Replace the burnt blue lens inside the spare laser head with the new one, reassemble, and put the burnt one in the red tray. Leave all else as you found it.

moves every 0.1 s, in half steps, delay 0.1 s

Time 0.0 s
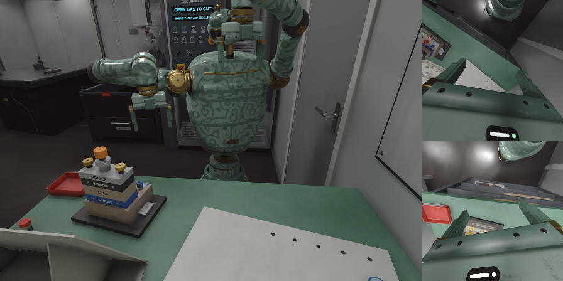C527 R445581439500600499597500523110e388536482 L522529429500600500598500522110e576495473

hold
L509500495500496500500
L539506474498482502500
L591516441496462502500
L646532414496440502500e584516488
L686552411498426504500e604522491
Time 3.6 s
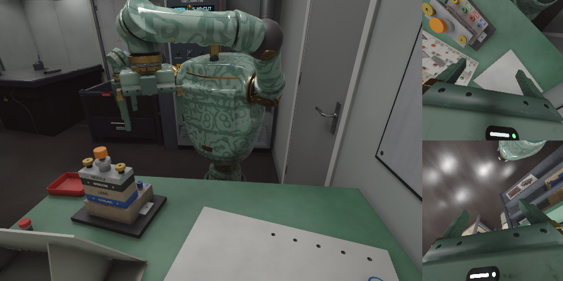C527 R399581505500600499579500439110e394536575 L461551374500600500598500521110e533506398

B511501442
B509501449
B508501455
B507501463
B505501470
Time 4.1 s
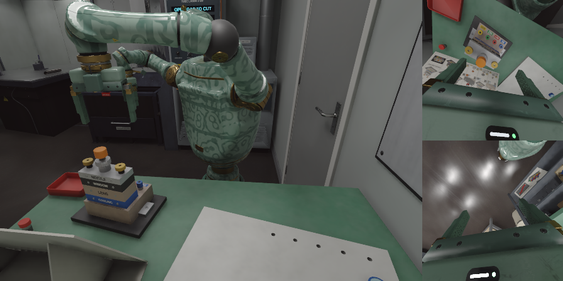C527 R398581524500600499565500424110e408536594 L432551383500600500600500501110e506506392

B504501479
B503501488
hold
hold
hold
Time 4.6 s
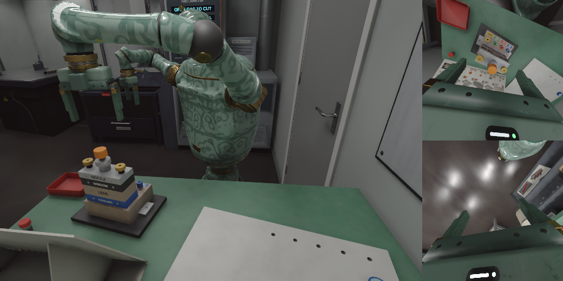C527 R399581529500600500561500421110e414536600 L425551386500600500600500496110e497506391

hold
hold
L492508495500506500484
L481520490500512500460
L468538483500520500460
L458546478500524500463
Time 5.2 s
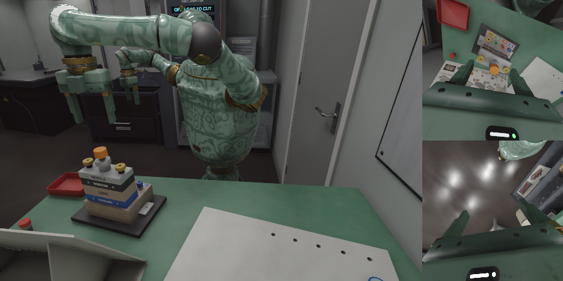C527 R399581529499600500561500421110e413536600 L423553385500600500600500491070e494508391

L464540480500522500500
L477526488500514500500
L491510493500508502500
L498502498
hold
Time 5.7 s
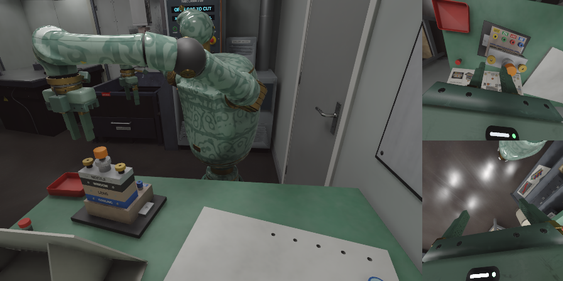C527 R398581529500600500561500421110e413536600 L415562381500600501597500475033e486515393

hold
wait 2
L502498502
hold
hold
L500498500
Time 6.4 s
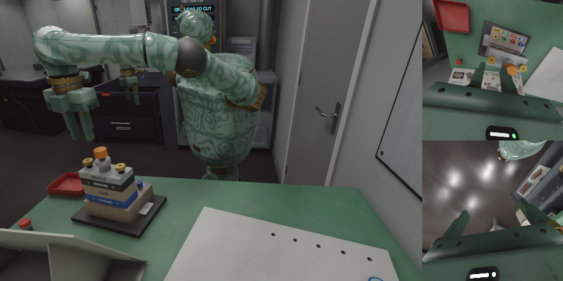C527 R399581529500600500561500421110e413536600 L415562381500600500597500475033e486515393

hold
hold
L500508498498506500500
L499522494498516500500
L499544492500530500500
L499560494500540500500
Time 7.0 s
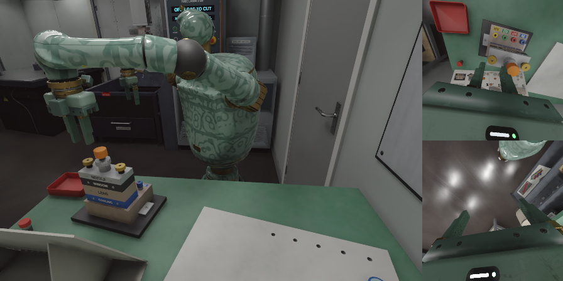C527 R399581529500600500561500421110e413536600 L414566380500600500594500466033e486516392

L500558496500538500500
L500548498500530500500
L500534500500516502500
L502520502
L502510500
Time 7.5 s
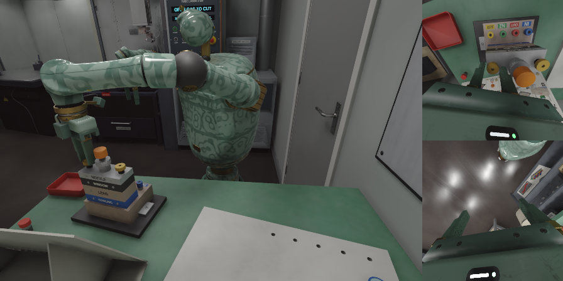C527 R398581529500600500561500421110e413536600 L414579380500600500582500443033e486523388

L502508500500500500467
hold
hold
hold
hold
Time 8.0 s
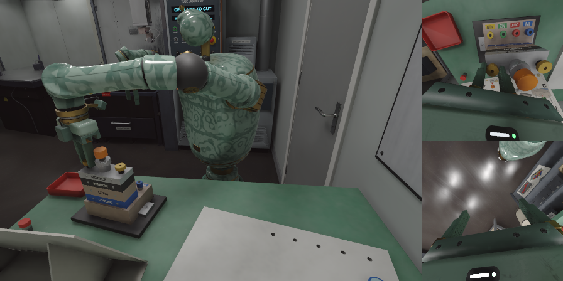C527 R399581529500600500561500421110e413536600 L414581380499600500582500443024e487523387

hold
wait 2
L502498500500450500500
L502498500500400500500
L502498500500386500500
L502498500500384500500
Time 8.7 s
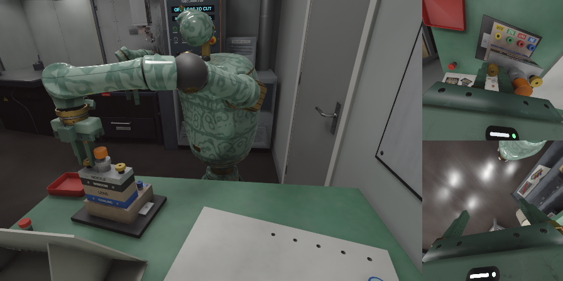C527 R398581529500600500561500421110e413536600 L414581380500600500599500488023e487523387

L502498500500384500500
L502498500500384500500
L502498500500384500500
L502498500500384500500
L502498500500384500500
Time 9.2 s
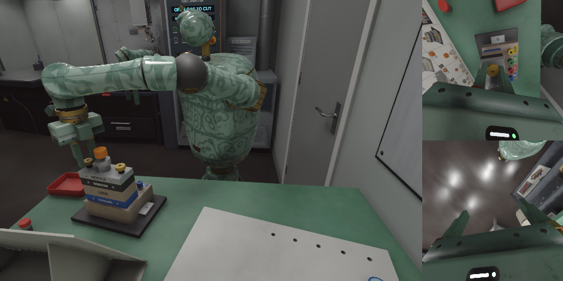C527 R398581529500600500561500421110e413536600 L414581380500600500554500584023e487524387

L502498500500384500500
L502498502500384500500e500494504
L502498502500384500500
L502498502500384500500
L502498502500384500500
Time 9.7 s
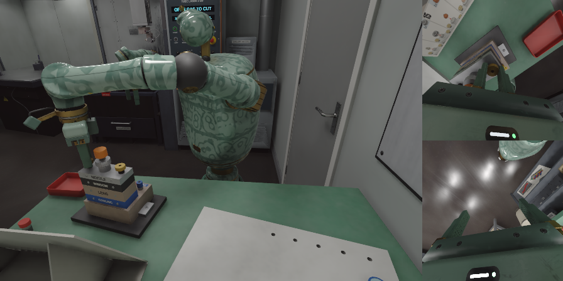C527 R398581529500600500561500421110e413536600 L414580379499600500448500586023e487523387

L502498502500384500500
L502498502500384500500
L502498502500384500500
L502498502500384500500
L502498502500384500500
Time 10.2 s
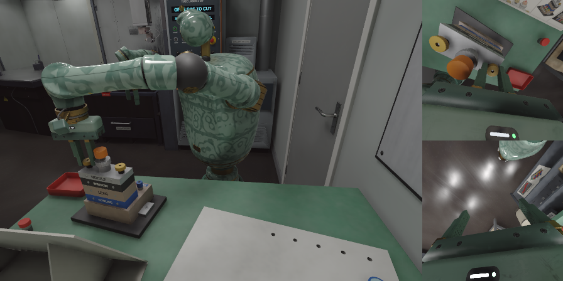C527 R399581529500600500561500421110e414536600 L414580379500600500400499491023e487523387

L502498502500384500500
L502498502500386500500
L502498502500384500500
L502498502500384500500
L500498502500392500500e499492506
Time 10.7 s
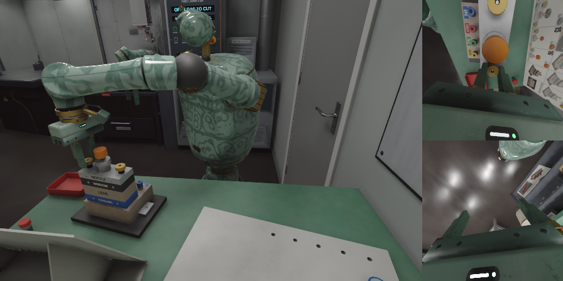C527 R399581529500600500561500421110e414536600 L414580379500600500464500407023e487523387

L500498502500432500500
hold
hold
hold
L502498502500500500510
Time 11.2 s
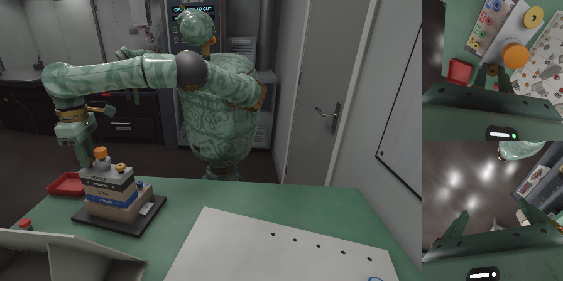C527 R399581529500600500561500421110e413536600 L414580379500600500504500400023e486522388

L502498502500500500508
L500498500
hold
L502500498500528500500
L502498500500574500500
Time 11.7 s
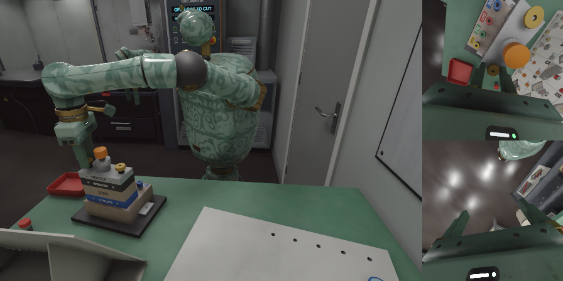C527 R399581529500600500561500421110e413536600 L414580380500600500502500400031e486522388

L502498500500606500500
L500500500500616500500
L500500500500616500500
L500498500500616500500
L502498500500616502500
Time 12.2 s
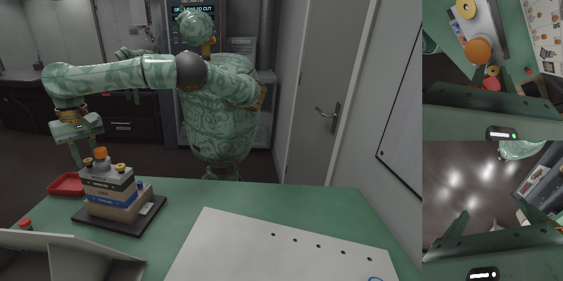C527 R399581529500600500561500421110e413536600 L414580380500600500416500446031e486523388

L502500500500616502500
L502500500500616500500
L500498500500616500500
L500498502500616500500
L500500502500616500500
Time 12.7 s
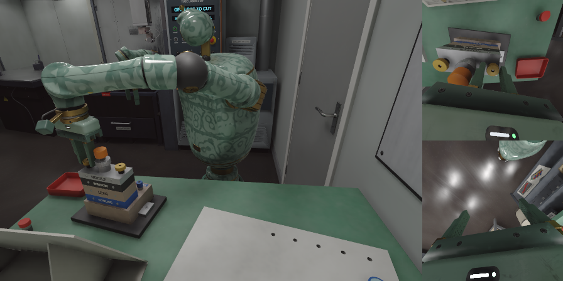C527 R398581529500600500561500421110e413536600 L414580379500600500415500552031e487523387

L502500500500616500500
L502498500500616500500
L500498500500614500500
L500498500500614500500
L502500500500616500500
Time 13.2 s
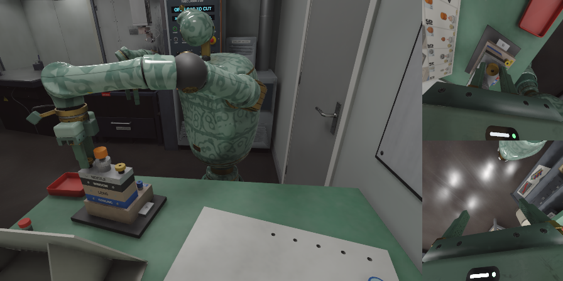C527 R399581529500600500561500421110e413536600 L414580380500600500509500600031e486523387

L502500500500616500500
L500498500502616500500
L500498500502616500500
L502500500500616500500
L502500500500616500500
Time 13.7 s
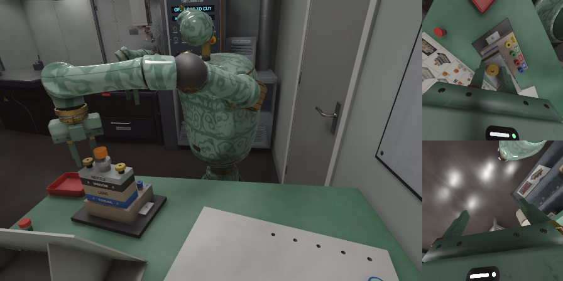C527 R399581529500600500561500421110e413536600 L414580380500600500594500535031e486523387

L500498500500616500500
L500498500500616500500
L502500500500590500469
L502500500500542500500
hold
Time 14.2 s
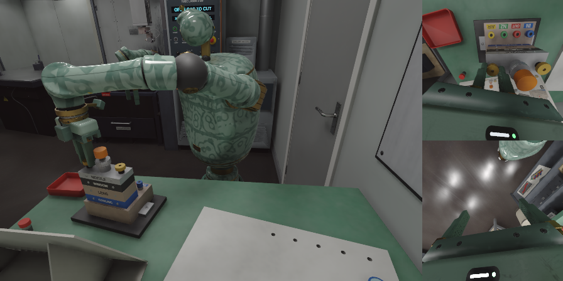C527 R398581529500600500561500421110e413536600 L414580380500600500583500444025e487523387

hold
L502500500500472500500
L502498500500426500500
L502498500500394500500
L502500500500386500500
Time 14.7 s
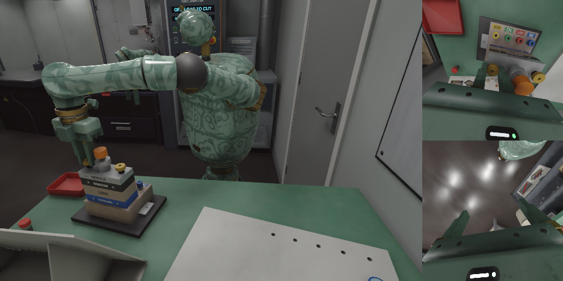C527 R398581529500600500561500421110e413536600 L414580380500600500597500477025e487524387

L502500500500384500500
L502500500500384500500
L502498500500384500500e498494504
L502498500500384500500
L502498500500384500500
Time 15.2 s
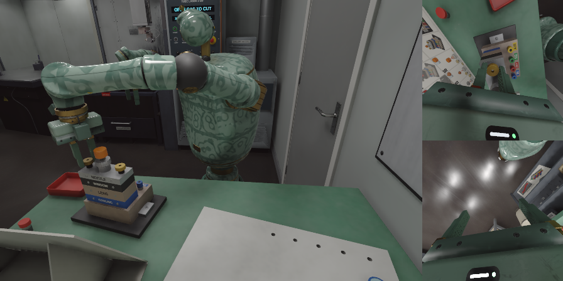C527 R399581529500600500561500421110e413536600 L414580380500600500564500577025e487523387

L502498500500384500500
L502498502500384500500
L502498502500384500500
L502500502500384500500
L502498502500384500500
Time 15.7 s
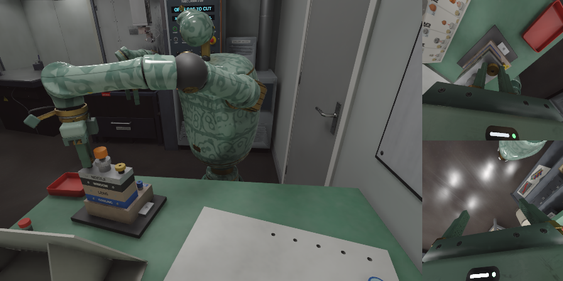C527 R398581529500600500561500421110e413536600 L414580379499600500458500591025e487523387

L502498502500386500500
L502498502500384500500
L502498502500384500500
L502498502500384500500
L502498502500384500500
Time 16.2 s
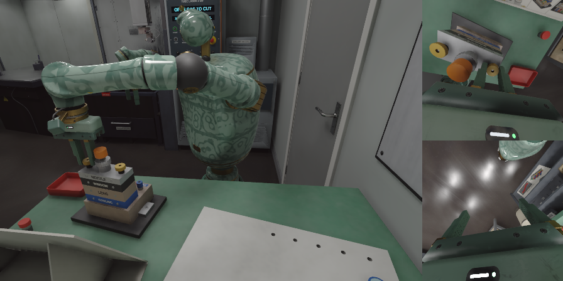C527 R399581529500600500561500421110e413536600 L414580379499600500400499503025e487523387

L502498502500384500500
L502498502500384500500e500494504
L502498502500384500500
L502498502500382500500
L502498502500384500500
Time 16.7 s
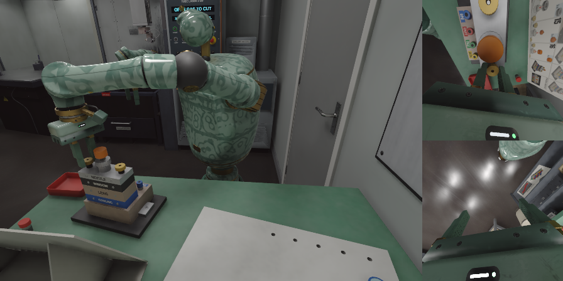C527 R399581529500600500561500421110e414536600 L414580379499600499454499411025e487523387

L502498502500410500500
L502498502500458500500
L502500502500490500500
hold
hold
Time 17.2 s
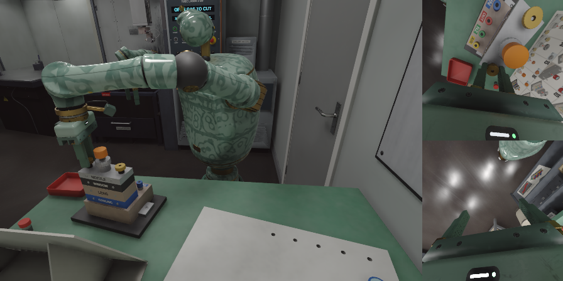C527 R398581529500600500561500421110e414536600 L414580379500600500505500400025e487523387

L502500500500502500510
L502500500500502500507
L500498500
L500498500
L500498500500526500500
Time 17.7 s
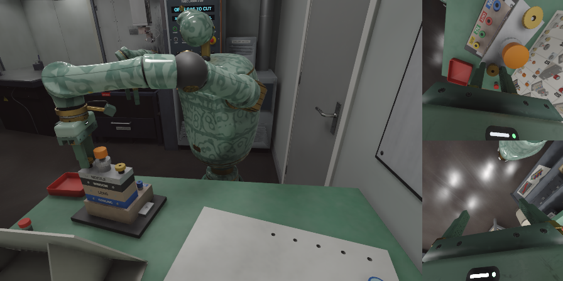C527 R399581529500600500561500421110e414536600 L414580380500600500504500400032e487523387

L502498500500574500500
L502498500500606500500
L502498500500614500500
L500500500500616500500
L500500500500616500500
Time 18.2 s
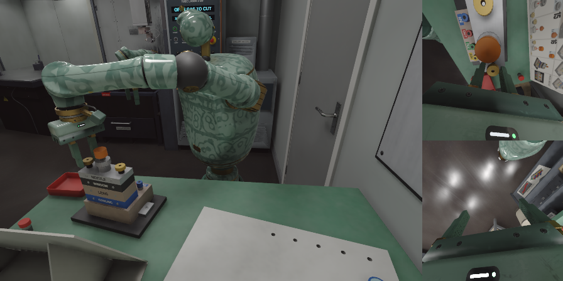C527 R399581529500600500561500421110e414536600 L414580380500600500430500429032e487523387

L500498502500616500500
L502498502500616500500
L502500500500616500500
L500500500500616500500
L500500500500614500500
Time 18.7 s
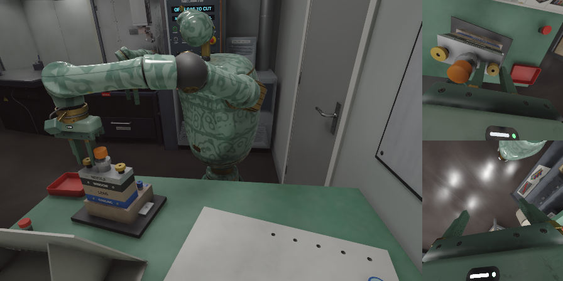C527 R399581529500600500561500421110e414536600 L414580380500600500405500532032e487523387

L502498500500616500500
L502498500500616500500
L500498500500616500500
L500500500502616500500
L500500500502616500500
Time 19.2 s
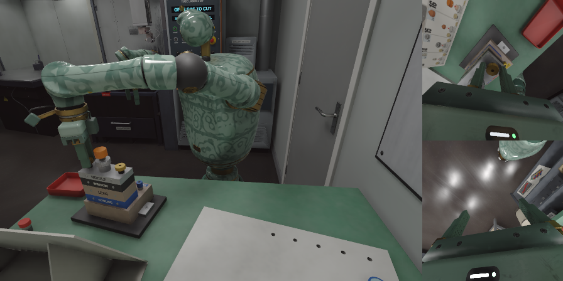C527 R399581529500600500561500421110e414536600 L414580380500600500487500599032e486523387

L502500500500614500500
L502498500500616500500
L500498500500616500500
L500500500500616500500
L502500500500616500500
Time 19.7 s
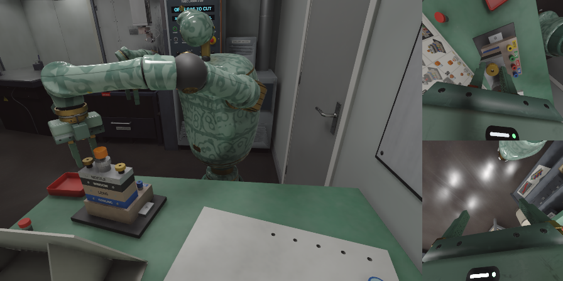C527 R399581529500600500561500421110e414536600 L414580380500600499583500555032e486523387

L502498500500616500500
L500498500500616500500
L500500500502616500500
L502500502502588500469
L502500500500542500500
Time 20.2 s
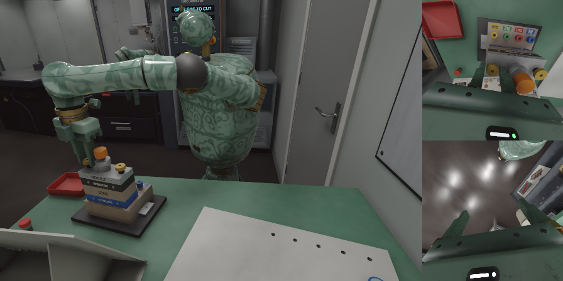C527 R399581529500600500561500421110e414536600 L414580380500600500588500452032e487524387

L500498500
hold
L500498500498472500500
L500498500498426500500
L502498500500394500500
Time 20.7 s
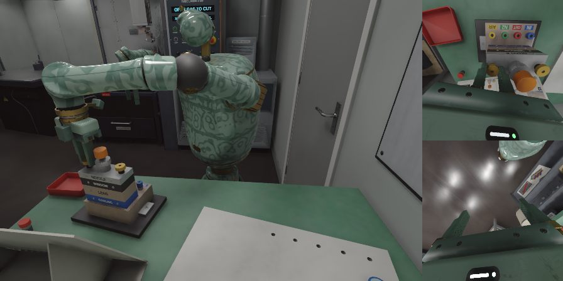C527 R399581529500600500561500421110e414536600 L414580380499600500590500457025e487524387

L502498500500384500500e500492504
L502498500500384500500
L502498500500386500500
L502498500500384500500
L502498500500384500500
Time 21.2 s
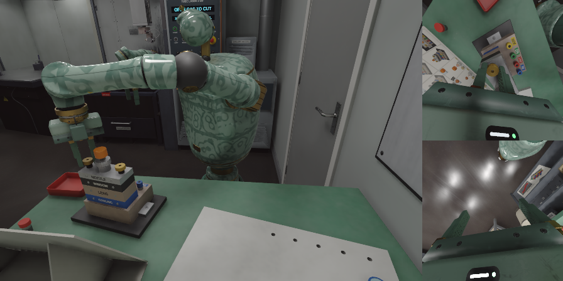C527 R398581529500600500561500421110e413536600 L414580380499600500579501561025e487523387

L502498500500384500500
L502498500500384500500
L502498500500384500500
L504498502500384500500
L504498502500384500500
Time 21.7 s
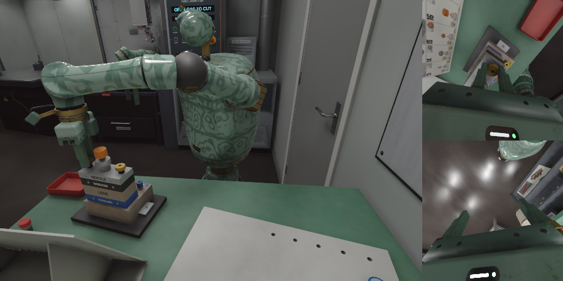C527 R398581529500600500561500421110e413536600 L414580379500600500480500598025e486523387

L504498502500384500500
L504498502500384500500
L502498502500384500500
L502498502500384500500
L502498502500384500500
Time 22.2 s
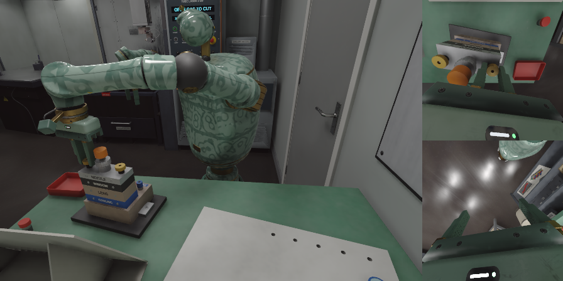C527 R399581529500600500561500421110e413536600 L414580379500600500403500524025e487523387

L502498502500384500500
L502498502500384500500
L502498502500384500500
L502498502500384500500e498494504
L502498502500384500500
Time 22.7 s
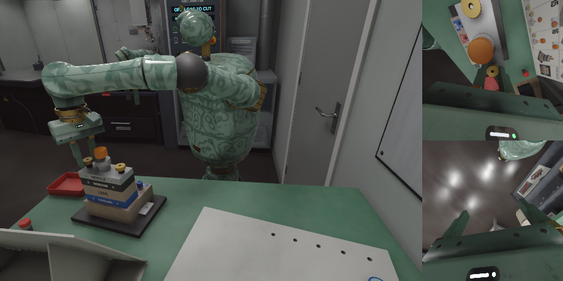C527 R399581529500600500561500421110e413536600 L414580379500600500435500424025e487523387

L502498502500384500500
L500498502500410500500
L500498502500458500500
hold
hold
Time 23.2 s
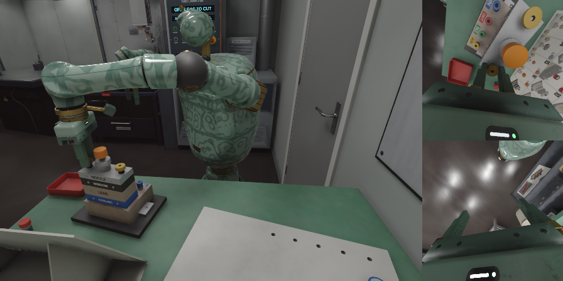C527 R399581529500600500561500421110e413536600 L414580379500600500504500400025e487523388

L500498500500500500510
L500498500500500500506
hold
L502498500
L502498500500508500500
